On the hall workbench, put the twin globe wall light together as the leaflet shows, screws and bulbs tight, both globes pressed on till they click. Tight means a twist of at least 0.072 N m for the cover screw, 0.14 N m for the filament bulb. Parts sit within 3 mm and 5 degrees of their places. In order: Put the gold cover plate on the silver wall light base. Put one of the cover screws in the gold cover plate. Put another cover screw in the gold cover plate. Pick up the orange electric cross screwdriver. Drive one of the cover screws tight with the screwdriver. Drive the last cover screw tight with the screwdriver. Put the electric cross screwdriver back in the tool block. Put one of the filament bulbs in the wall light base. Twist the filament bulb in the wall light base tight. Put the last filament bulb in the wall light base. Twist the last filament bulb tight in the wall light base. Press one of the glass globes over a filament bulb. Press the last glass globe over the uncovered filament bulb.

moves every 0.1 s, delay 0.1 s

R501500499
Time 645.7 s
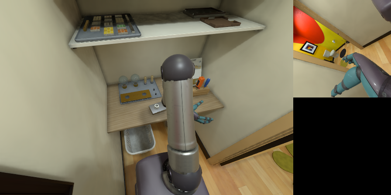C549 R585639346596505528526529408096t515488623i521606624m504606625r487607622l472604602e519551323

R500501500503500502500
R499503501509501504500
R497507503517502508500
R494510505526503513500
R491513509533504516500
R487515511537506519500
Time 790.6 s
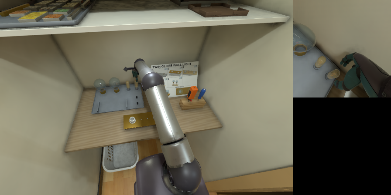C549 R471660449500600499468501595056t515511624i523582626m506582625r490541566l479539559e502581341

hold
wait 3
R503499499
hold
hold
hold
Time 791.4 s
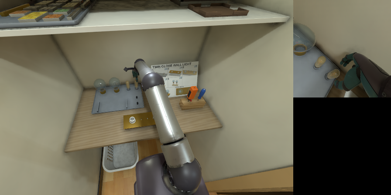C549 R471660449500600499468501595056t515511624i523582626m506582625r490541566l479539559e502582341

hold
R502507500t500505500i500495500m500495500
R502515500
R501527500t500505500i500495500m500495500
R501533500t500504500i500495500m500495500
R501532500t500504500i501495500m500495500
R501526499t500504500i501495500m500495500
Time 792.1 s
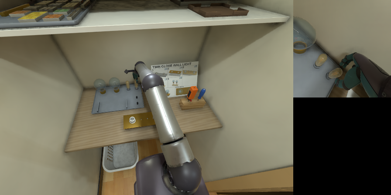C549 R471667449500600499468501595044t515517624i523576626m506576625r490541566l479539559e502585343

R501515499t500504500i500495500m500495500
Rt500504500i500494500m500495500
R501502499t500504500i500494500m500495500
Rt500504500i500494500m500495500
Rt500505500i500494500m500495500
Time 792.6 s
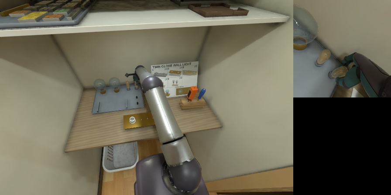C549 R471674449500600499468501595030t515522624i524567626m506568625r490541566l479539559e502588344

Rt499500500i500499500m500495500
Rm500495500
Rt500505499i499495499m500499500
Rt501514497i499492498m500498498r500500498l500500498
Rt501517497i499491498m500496498r500500497
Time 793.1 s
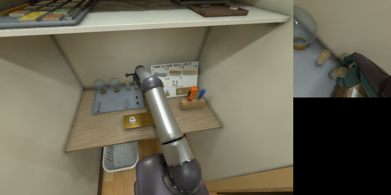C549 R471674449500600499468501595027t515522625i524565626m506563626r490541566l479539559e502588344

Rt502515497l501500497
Rm500495498r500500497
R501498499i498490497m499494497r500500497l501501498
R501489499t502515496r500500497l501500498
R501480498r500500497l500500498
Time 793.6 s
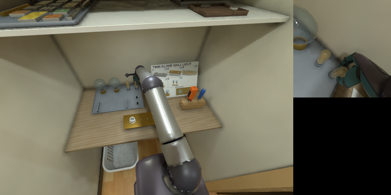C549 R471674449500600499468501595024t515524625i524564626m506563625r490540562l479540556e502588344

R501472495501496500500l500500498
R501471490501491500500t502516496r500501497l500500498
R501472479500483500500i498490497l500501498
R502474466500477500500t502517496r500501498l500501498
R501475448500471501500i498489497m500494498r499501498
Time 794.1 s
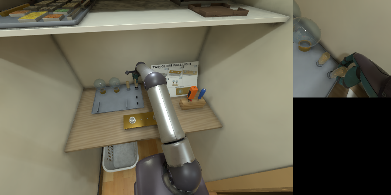C549 R471664446500600500458500591024t515524624i524564626m506563625r490541558l479540552e505582342

R499476433500466501500t502519495l500501499
R498477422500464500500i498488496m500493498r499501499
R497479416500463500500r500502499e546457473
R497482414499463500500e542463472
R497485412499463500500e539469473
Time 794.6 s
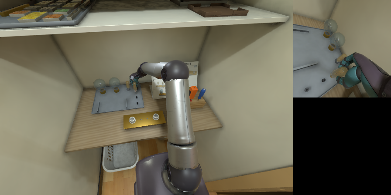C549 R470656420500600501423500564024t515525624i524564626m506563625r490543556l478542551e522563334

R498488412499463500500e536474474
R498490412499463500500e532477474
R498492412499463501500e527481475
R498494412499462501500
R499498414499462500500
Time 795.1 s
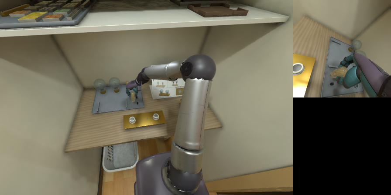C549 R469651387500600501402500520024t515525624i524564626m506563625r490543556l478542551e535552323

R499501418499462500500
R500506430499465500500
R500509444499469500500
R500512461499476500500
R500513475499482500500
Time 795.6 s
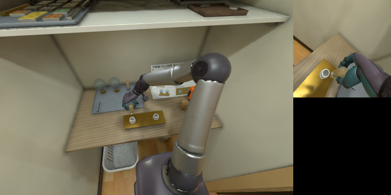C549 R468653359500600501404500474024t515525624i524564626m506563625r490543556l478542551e541548317

R500510486499489500500
hold
hold
R501500499
hold
hold
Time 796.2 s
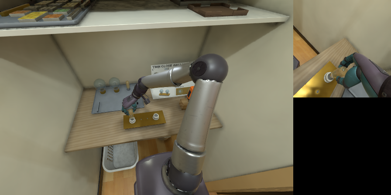C549 R468656355500600500408500462024t515525624i524564626m506563625r490543556l478542551e541550320

hold
R502504500500499499500
R503509500
R503513500
R502513500501500499500
R501509499
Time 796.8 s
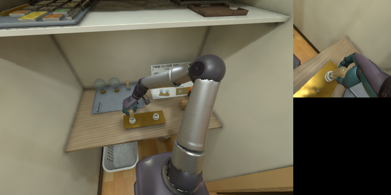C549 R469659355501600500408501461024t515525624i524564626m506563625r490543556l478542551e541551322

hold
hold
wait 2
R501501500
R501502500
R501504500
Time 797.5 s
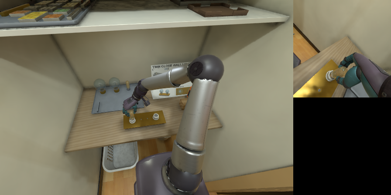C549 R469661355502600500408502461024t515525624i524564626m506563625r490543556l478542551e541552322

R501505499
R501505499
R501505499
R501504499
R501499499
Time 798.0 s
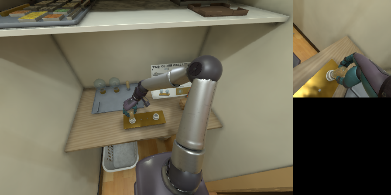C549 R468663355502600501408502461024t514525624i524565626m506563625r490543556l478542551e541553324

hold
hold
R502499499
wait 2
R502498499500508500500t503517496m500492497
R502498499500518500500
R502498500500538500500
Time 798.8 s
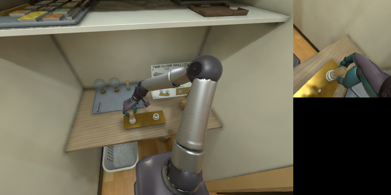C549 R468663355502600500407502464024t514525624i524565626m506563625r490543556l478542551e541553323

R502498500500555500500
R502499500500569500500
R503499500500575500500
R503499500501572501500
R503498500501567501500e453476461
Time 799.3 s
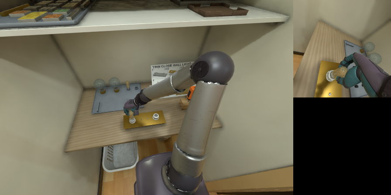C549 R468663355502600498408502538024t514525624i524564626m506563625r490543556l478542551e538544313

R503498500501563501500e448482464
R503498500501562500500t505518495
R503498499501563499500e456494479
R503498499501567499500
R503498498500570499500
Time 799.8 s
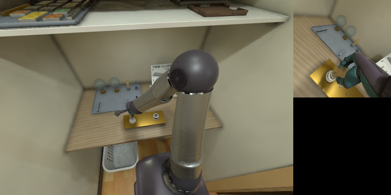C549 R469663356499600498468501595024t514524625i524563626m506562625r490543556l478542551e520538301

R503499497500556499500
R502499496500536499500
hold
hold
R501498498
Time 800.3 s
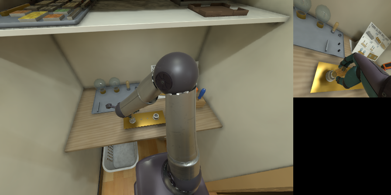C549 R470663356499600499525501597024t515524624i524564626m506562625r490543556l478542551e512540302

hold
Rt502516496i499490497m500494497
R501499499500499500500t501507499i499496499m500498499
R500499498500496500500t500499500i500501500m500501500
R500500499499492500500t500497500i500503500m500502500
R500500499498487500500t500495500i500504500m500504500
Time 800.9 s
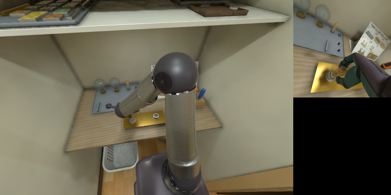C549 R469663355500600499524501597027t516524624i524566626m506564625r490543556l478542551e512540302

R500500500494477500500t500492500i499509500m500511500r500498504l501498502
R500499500491466500500t500497500i500507499m500512499r500499503l501497503
R501499501488457500500m500507500r500498507l500498505
R500498501488454499500m500501500r500500504
R500498502489454498500t499501500r500500504l500500503
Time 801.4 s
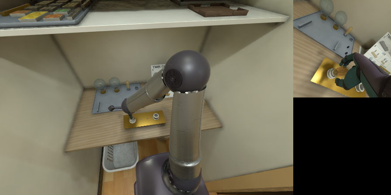C549 R469663355503599488487512598042t516518624i524575625m506576625r490541561l478539555e517539302

R499498501489454496500r500500502
R498498501489450494500i500499500r500500502l501500502
R498497500489446492500
R498497500490450493500r500499501l500500502
R499497499493462495500r500499501
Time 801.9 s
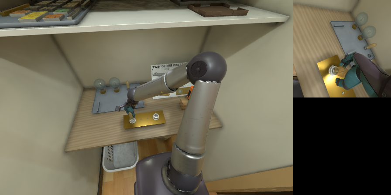C549 R469663355522596481432529568040t515519624i524574625m506575625r490542564l479539558e536546316

R499498498496474496500r500499501l500500501e526532529
R499499498498481496500e522532526
R499499498498485496500e525540530
R500500498498486496500e529552534
R500499499498487497500e532565537
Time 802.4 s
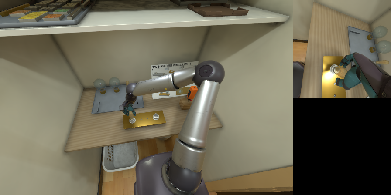C549 R469662355533593485416537539040t515519624i524574625m506575625r490540566l478539560e549560329

R499500498499486497500e532587541
R500498499499487497500e527610542
R500499499500489498500e519626537
R501498502500493498500e506619527
R502499502500497499500e498585515
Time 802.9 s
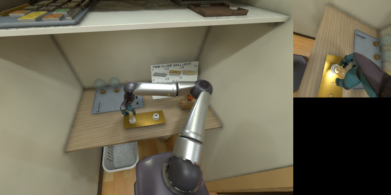C549 R468662354539592489411540523040t515519624i524574625m506575625r490540566l478539560e560594344

hold
hold
hold
hold
hold
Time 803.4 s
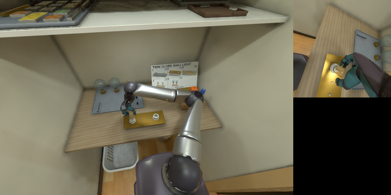C549 R469663355540591490411541522040t515519624i524574625m506575625r490540566l478539560e560616348

hold
hold
R500500498
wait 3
R500499499500502500500t500504500i500498500m500497500
R501499500500504500500t500505500i500496500m500495500
R501499500500506500500t500505500m500495500
R501500500500508500500t500504500i500496500m500495500
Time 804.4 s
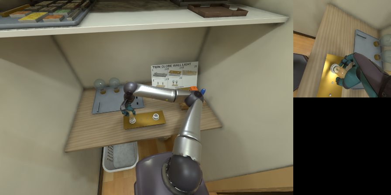C549 R468663355540591489412541524034t515523624i524571625m506571625r490540566l478539560e560616348

R501500500500516500500t500499500i500496500m501500500
R502500501500527500500t501503499i499500500m500498499
R503500502501545500500t501509498i499498499m500495498r500500498l501501498e503491498
R504499503501561500500t502511498r500500497
R505500503500572500500i499497499l501500497
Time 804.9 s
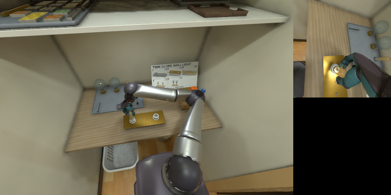C549 R468663355534591477425541551031t515524624i524570625m506571625r490540565l479539558e561613347

R506500502500577500500t501508498m500494498r500500497l500500498e498482499
R507500502500578500500r500500497l500500498e494483500
R507500500500579500500t499508498l500500498e490488502
R507500499500579500500r500500497l501501498e488490503
R507499498500579499500e486485503
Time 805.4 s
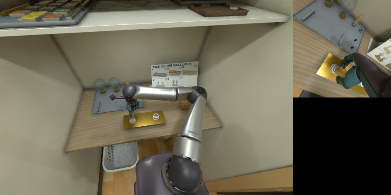C549 R469663355497591459504541591031t516525624i524570625m507571625r490540560l479540555e561607347

R507499497500579499500i500496500r500501497l500501498e484474501
R506499496500580499500t499509498m499493498l500500498e483474501
R505499495500580500500t500511498i499495499l500500498e483471499
R504500494500580500500r499501499l500501498e484472498
R503500494500579500500t500513497i499495499r499501499
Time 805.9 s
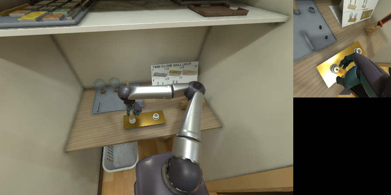C549 R469663355463591482582541541030t515524624i524569625m506570625r490541557l479541552e555599348

R502499493500579500500
R501499493499579500500r500501499
R500499493500580501500e494495500
R499500494500580501500
R498500494500579501500
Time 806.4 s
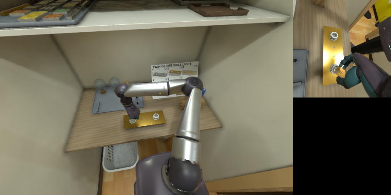C549 R469663355467591524576541449030t514524624i524569625m506569625r490542556l478542551e550591347

R497499495500579501500
R496499496500575501500
R497499497500556501500e505493496
R499499498500533501500t503514497i499497499r500501500
hold
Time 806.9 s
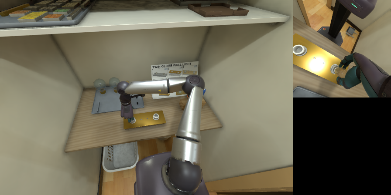C549 R469663354500591541503541409030t513524624i524568625m506569625r490543556l478542551e550588346

hold
hold
hold
R501499499500500500500t504514497
hold
